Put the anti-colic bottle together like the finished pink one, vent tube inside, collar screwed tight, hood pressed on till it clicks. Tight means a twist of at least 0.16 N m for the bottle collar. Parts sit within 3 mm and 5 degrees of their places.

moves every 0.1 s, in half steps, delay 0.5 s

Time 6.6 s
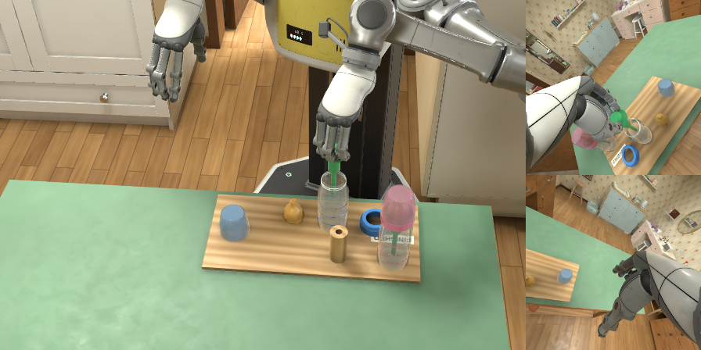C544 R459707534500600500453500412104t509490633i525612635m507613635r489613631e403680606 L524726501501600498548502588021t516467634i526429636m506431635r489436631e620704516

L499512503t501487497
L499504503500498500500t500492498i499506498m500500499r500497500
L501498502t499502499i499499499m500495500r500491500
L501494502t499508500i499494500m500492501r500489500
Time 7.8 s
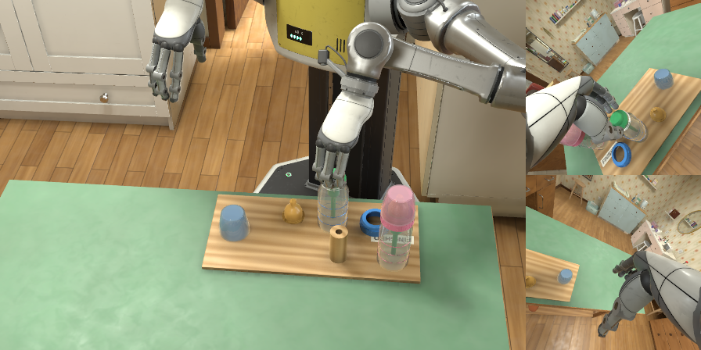C544 R459707534500600500453500412104t509490633i525612635m507613635r489613631e403680606 L524738501500600498547502588038t514476635i525422635m506422636r489422631e622712516

L472492511501490502500m500494500
L446518518503484501500
L429544521502482499500
L429558521500484500500
L444564519500488500500
L463562516501492502500
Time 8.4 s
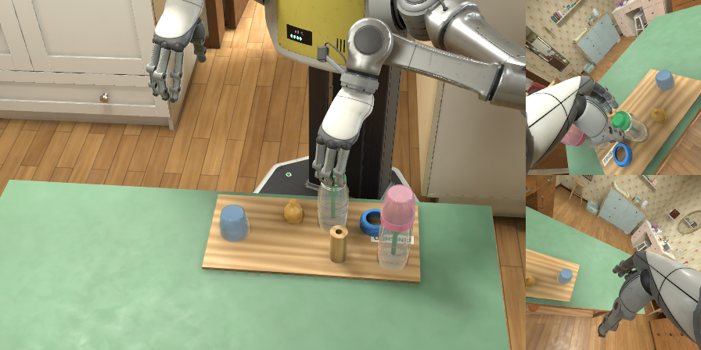C544 R459707534500600500453500412104t509490633i525612635m507613635r489613631e403680606 L524736501500600498546502589042t514479635i525420635m506420636r489419631e621710515

L481554511e477530496
L491544505e496524500
L497528504e498520501
L499518503500500500500
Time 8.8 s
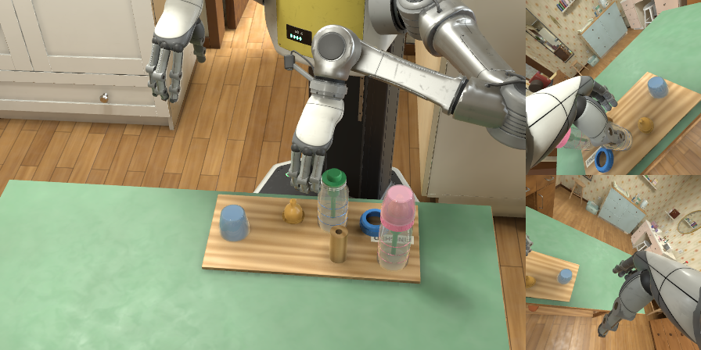C544 R458707533500600500453500412104t509490633i525612635m507613635r489613631e404680606 L510744504500600499535500594052t513483635i525415635m507415636r489415631e604716509

L501508502
hold
hold
hold
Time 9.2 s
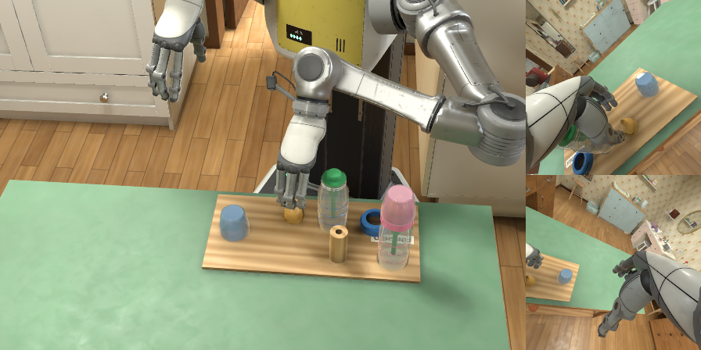C544 R459707534500600500453500412104t509490633i525612635m507613635r489613631e403680606 L505756506500600500531500595052t513483635i525415635m507415636r489415631e598723507

L501510502
L500524500t501495500i500502500m500502500r500502500
L500538500t501492500i500505500m500506500r500505500
L501544502r500505500
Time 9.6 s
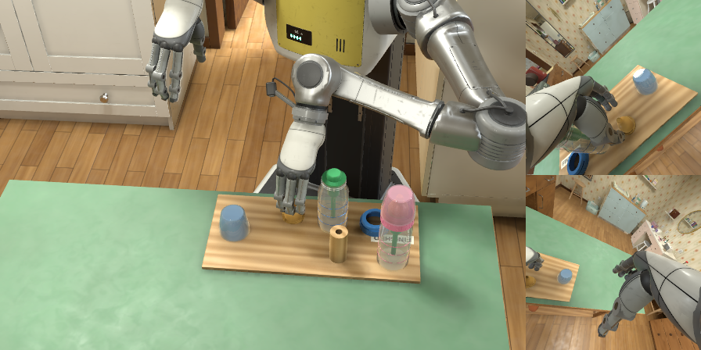C544 R458707534500600500453500412104t509490633i525612635m507613635r489613631e403680606 L505758506500600500531500595052t513483635i525415635m507415636r489415631e598725508

L501534502t501495500i500505500m500506500r500505500
L501522502t501495500i500505500m500506500r500505500
L499508503i500505500m500506500r500505500
Lt501495500i500505500m500506500r500505500
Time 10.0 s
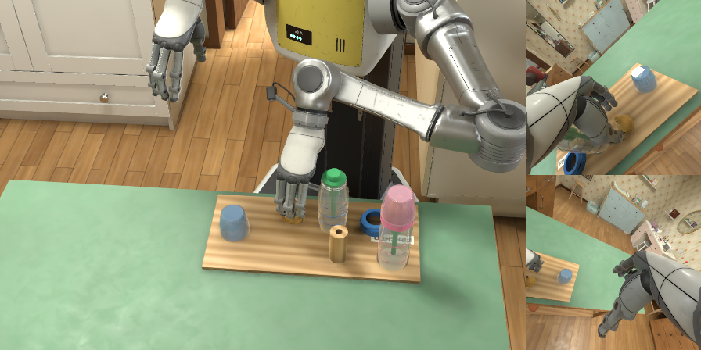C544 R458707534500600500453500412104t509490633i525612635m507613635r489613631e403680606 L505762506500600500531500595048t513481635i525416635m506416636r489416631e598727508

Lt500498500i500505500m500506500r500505500
Lt500498499i500501499m500501499r500506500
Lt501493498i500502499m500502499r500505500
L501500502t501487497i500504499
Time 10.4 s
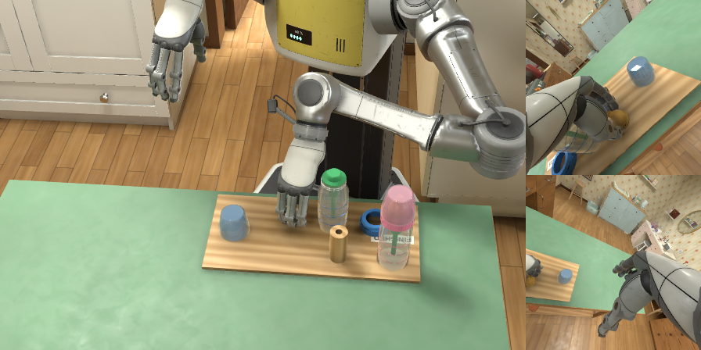C544 R459707534500600500453500412104t509490633i525612635m507613635r489613631e403680606 L505769506500600500531500595033t515473635i525423635m506425636r489423631e599732508

L501496502t501486497i499507499m500504499
L501484502500502500500t501488497m500505498
L501466502500508500500t501488497i499508498m500506498r500501500
L499438503499518498500t500493499i500505499m500505499
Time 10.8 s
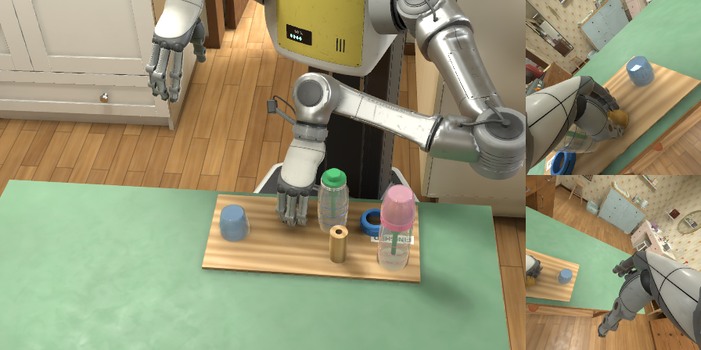C544 R458707534500600500453500412104t509490633i525612635m507613635r489613631e403680606 L505769506500600500531500595030t515473635i525426635m506427636r489430631e599732508

L501410502499526498500t500493499
Re499504498 L502390504500530500500t500492498e522428502
L507384501500532500500t500491498i499505499e531424506
L528396493500534500500t500489497m500504498
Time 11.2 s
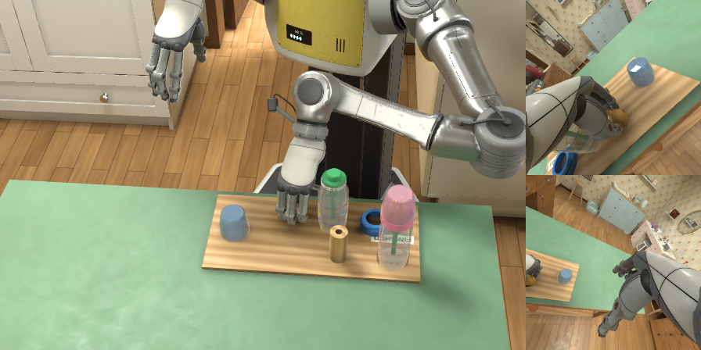C544 R458707534500600500453500412104t509490633i525612635m507613635r489613631e403680606 L505767506500600500532500595026t515469634i525426635m507427636r489432631e599731508

L552414487500534500500t500489497i499506499
L567438481501530502500t500489497
L567462481501524502500t500488497i500507498m500506498r500501500
L558484484500518500500t500489497
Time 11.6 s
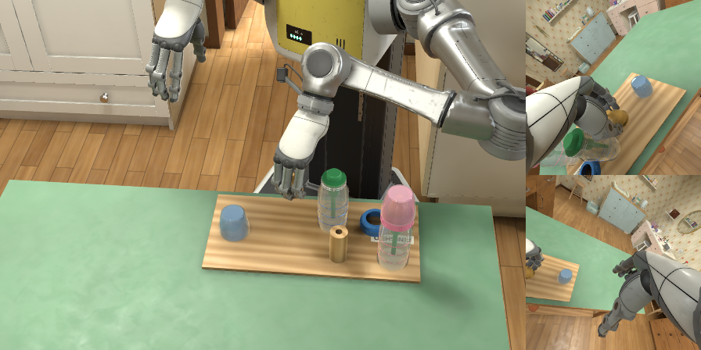C544 R458707534500600500453500412104t509490633i525612635m507613635r489613631e403680606 L505748506501600500550500587025t515469634i525427635m507428636r489433631e602720508

L542494488500512500500t500489497
L522504495502506499500t500488497
L507510501t500490498i499505499m499504499
L501508502t500492498i499504499
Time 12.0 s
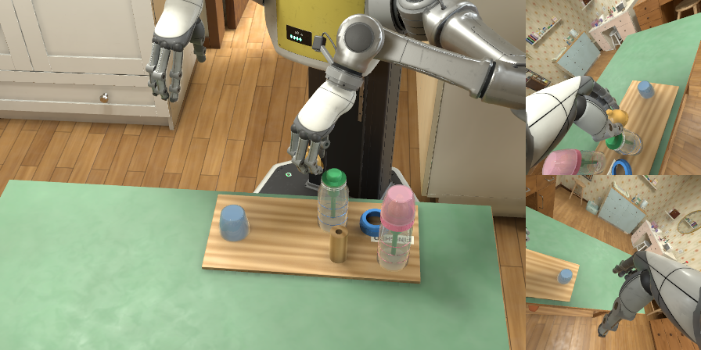C544 R459707534500600500453500412104t509490633i525612635m507613635r489613631e404680606 L516732503500600499569500573024t515468634i525428635m507428635r489433631e617709514

Lt500492498
Lt500493498m500504499
Lt499492498
Lt499492498
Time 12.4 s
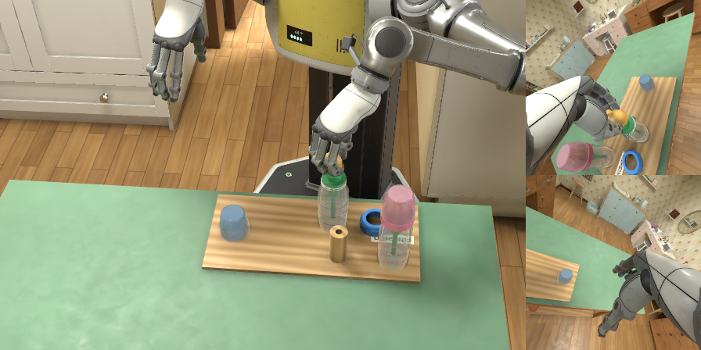C544 R459707534500600500453500412104t509490633i525612635m507613635r489613631e404680606 L524732500500600500574500567023t515468634i525429635m507429635r489434631e628707520

L502504504498500501500t499492498
L502512504499500503500t499492498
L502516504t499492498
L502518504t499492498
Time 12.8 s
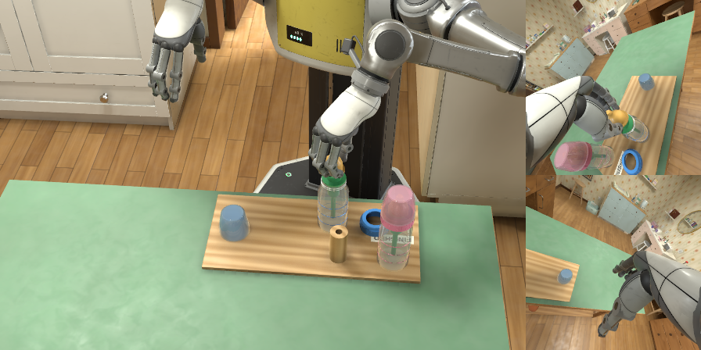C544 R459707534500600500453500412104t509490633i525612635m507613635r489613631e404680606 L524732500500600500574500567024t515469634i525428635m506429635r489434631e628708520

L499516503t499492498
L499514503t499494499i500503500m500503499
Lt500497500i500501500m500501500
Lt500499500i500501500m500500499
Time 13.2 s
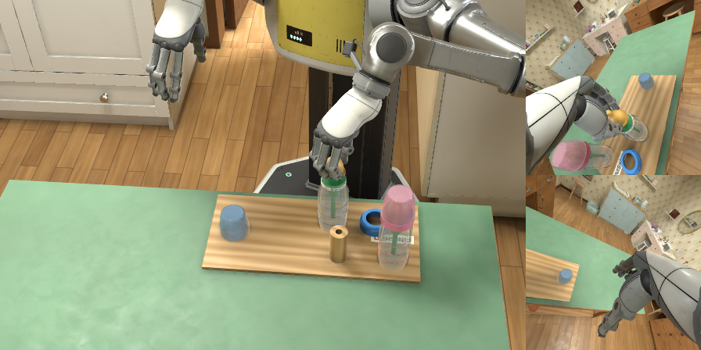C544 R459707534500600500453500412104t509490633i525612635m507613635r489613631e404680606 L524734500499600500574501567024t515469634i525428635m506429635r489434631e629708520

Li500500499m500499500r500499500
Lt500499499r500498500
Lt500499499i499500500m500499500r500498500
Lt500501499i499498500m500497500r500496500
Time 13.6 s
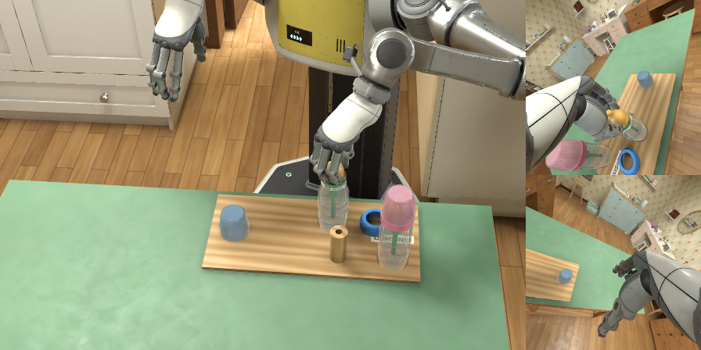C544 R459707534500600500453500412104t509490633i525612635m507613635r489613631e404680606 L524737500499600500574501567027t515471634i525427635m506429636r489434631e630710520

Lt499506499i499493500m500493499r500492500
Lt499508500i500491500m500492500r500488500
Lt499505500i500495500m500496500r500491500
R502502504499500498500t500502501i500498501m500498500r500498500 L499492503
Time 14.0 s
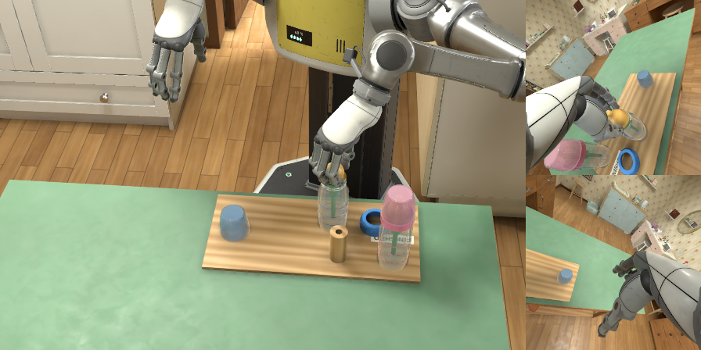C544 R459707534500600500453500412104t509490633i525612635m507613635r489613631e404680606 L524738500499600500574501567030t515472634i525426635m506427636r489432631e630710520

R512512498495500491500t501505501i500494501m500494500r500494500 L499476503t499503500i500497500m500497500r500495500
R525526488490500482500t501508500i500491500m500491500r500491500 L508456502t499507500i500494500m500493500r500492500
R543546479484500470500t502510500i500493499m500490500r500490500 L534436500t498510500i500491500m500490500r500490500
R560564472477500458500t502510500i500495498m500490500r500490500 L564442496499500498500t498511500i500490500m500490500r500490500
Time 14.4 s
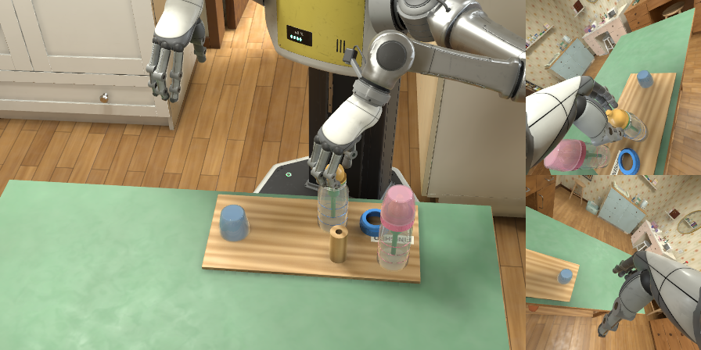C544 R459707534500600500453500412104t509490633i525612635m507613635r489613631e404680606 L524738500499600500574501567044t514479634i525418635m506419635r489422631e630710520

R571574468473500451500t501504500i500499499m500495500r500495500 L588488495t499509500i500492500m500491500r500491500
R576578465472500449500t501503500i500496500m500496500r500496500 L587544493m500495500
R578582464472500449500t500504500m500499500 L554590495502500499500
R574582464472500449500t500501500i500499500r500499500 L520612498
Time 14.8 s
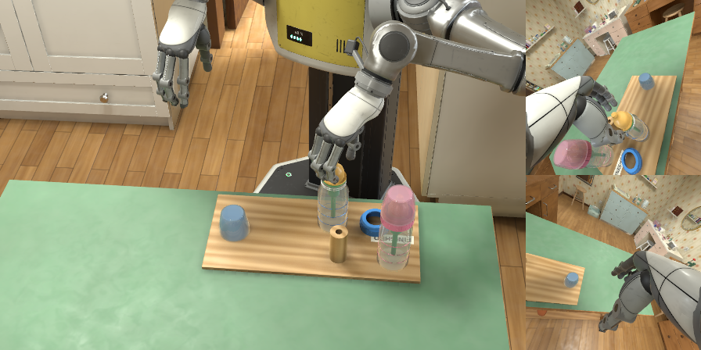C544 R463711531509600495453500412090t510497634i525603637m507605635r489605631e403683605 L526732500499600500574501567054t513484634i525413635m506414636r489414631e630708521

R564574467474500453500i500499500 L501612502
R554562475479500461500t500499500m500499500 L497594504
R541542484485500472500 L500574504e502530495
R526524493489500483500 L503556505
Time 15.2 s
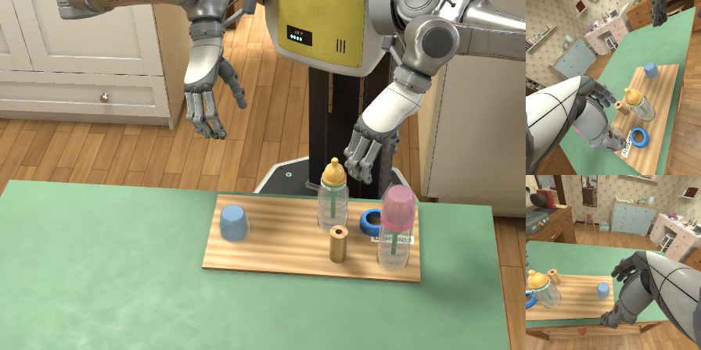C544 R480726523541588478453500412077t511505634i525598635m506597635r489597631e399701602 L542733499500600499574501567074t511494634i525404635m506404636r489403631e645702534

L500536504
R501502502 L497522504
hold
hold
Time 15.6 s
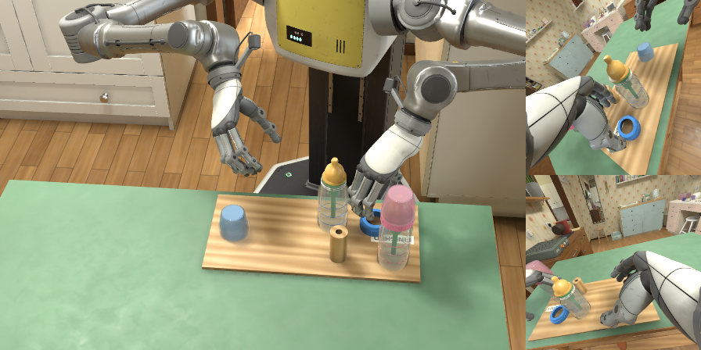C544 R494740515565568466453501412075t511505634i525597635m506597635r489597631e400724599 L543755498500600500574500567074t511494634i525404635m506404636r489403631e649708536

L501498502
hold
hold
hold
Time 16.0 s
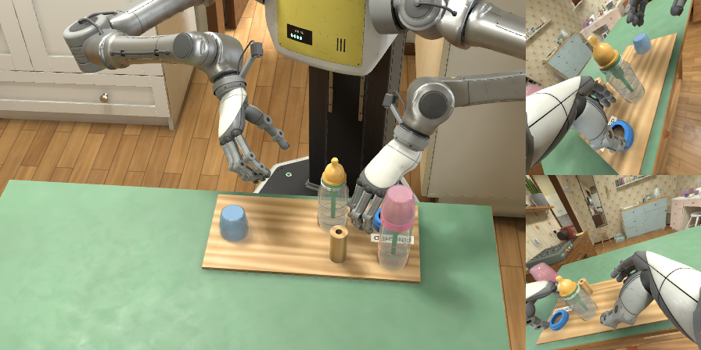C544 R496742514568563463453500412075t511505634i525597635m506596635r489597631e401730599 L543763499500600500574500567074t511494634i525404635m506404636r489403631e649712536

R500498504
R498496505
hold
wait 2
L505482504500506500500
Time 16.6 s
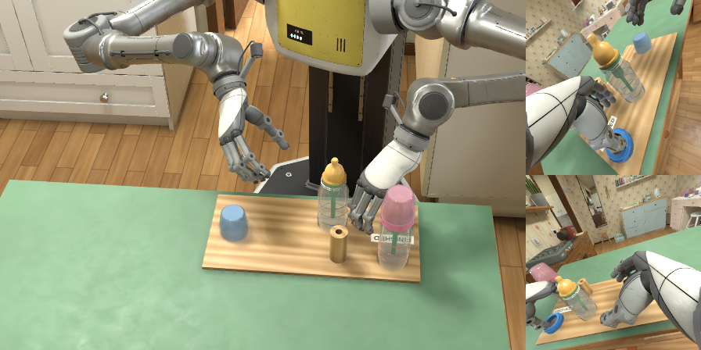C544 R496742514568563463453500412075t511505634i525597635m506596635r489597631e401730599 L543763498500600500574500567074t511494634i525404635m506404636r489403631e650712536

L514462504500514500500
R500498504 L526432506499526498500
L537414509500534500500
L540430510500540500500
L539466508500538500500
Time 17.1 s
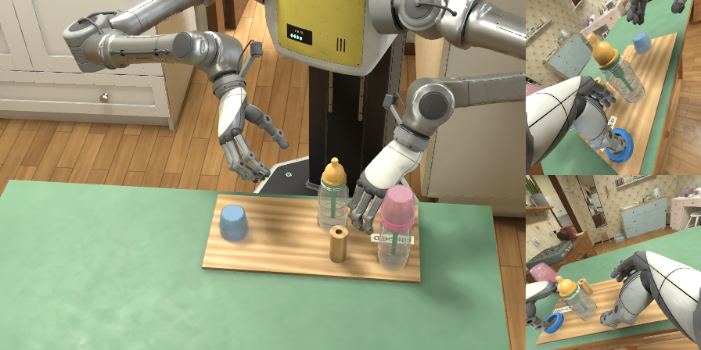C544 R496742515568563463453500412075t511505634i525597635m506596635r489597631e400730599 L543763498500600500574500567074t511494634i525404635m506404636r489403631e650712536

L525520504500524500500
L511560503
L504570503
L500558504
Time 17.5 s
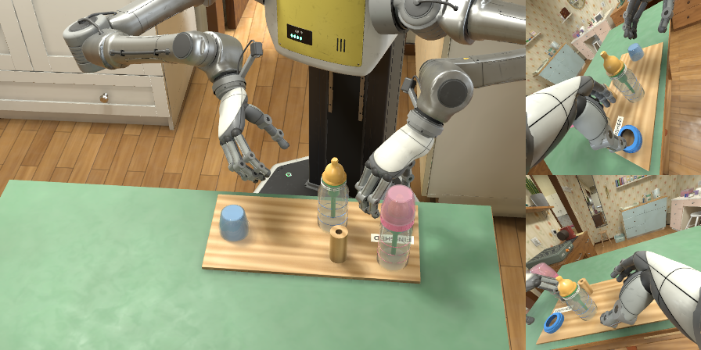C544 R496742515568563463453500412075t511505634i525597635m506596635r489597631e400730599 L549751499500600500585500553074t511494634i525404635m506404636r489403631e654700543

L500536504500500500500
L500520504
L499508503
hold
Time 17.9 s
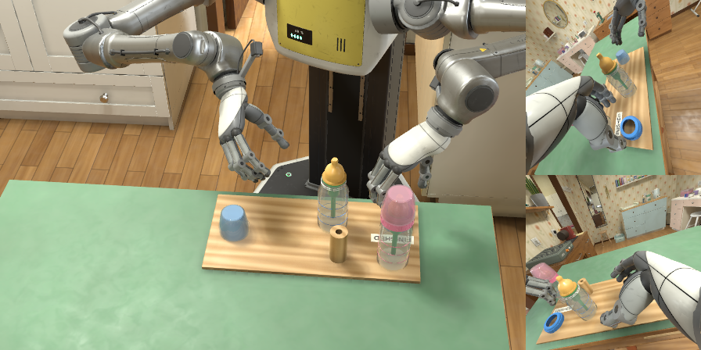C544 R496742515568563463453500412075t511505634i525597635m506596635r489597631e400730599 L554751500500600499593500537074t511494634i525404635m506404636r489403631e656695549

hold
hold
L499506503
L497516504t500497500i500502500m500502500r500501500
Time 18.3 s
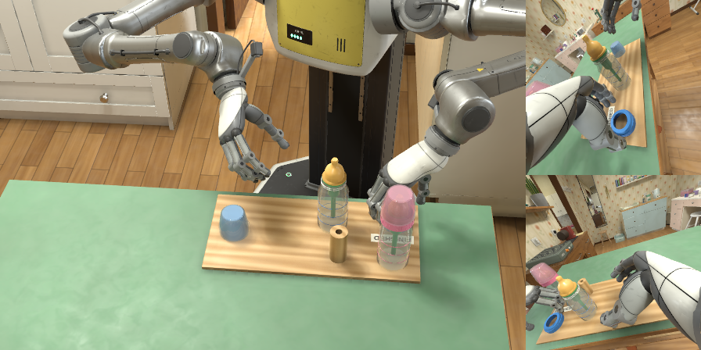C544 R496742515568563463453500412075t511505634i525597635m506596635r489597631e400730599 L554762500500600500593500537074t511494634i525404635m506404636r489403631e656698548

L497524504t501494500i500506500m500505500r500505500
L499526503501500502500
L499520503t501495500i500506500m500505500r500505500
L499514503500500500500t501495500i500505500m500505500r500505500
Li500505500m500505500r500505500
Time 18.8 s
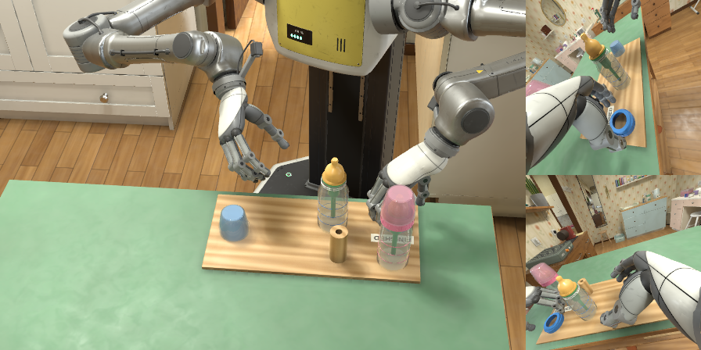C544 R496742515568563463453500412075t511505634i525597635m506596635r489597631e400730599 L554763500500600500593500537074t511494634i525404635m506404636r489403631e656699547

Lt501496500i500505500m500505500r500505500
Lt501496500i500505500m500505499r500505500
Lt500501500i500505500m500501499r500505500
Lt500494500i500503500m500502500r500506500
